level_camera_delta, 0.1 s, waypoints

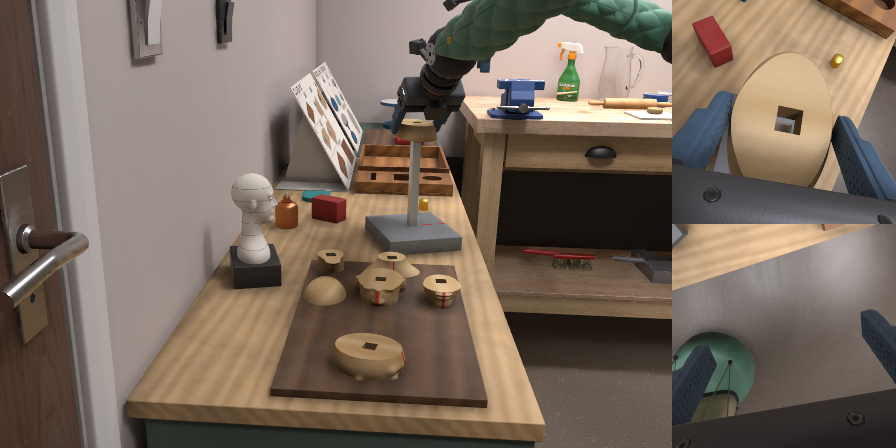R 336 111 1544, 0 100 0, 15 0 99, 110. L 158 210 1291, -18 71 68, 97 1 25, 75. Camera 1207, 0 30 95, 100 -1 0

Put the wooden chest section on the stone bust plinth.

R500501501500500500500 L500520500501503499490
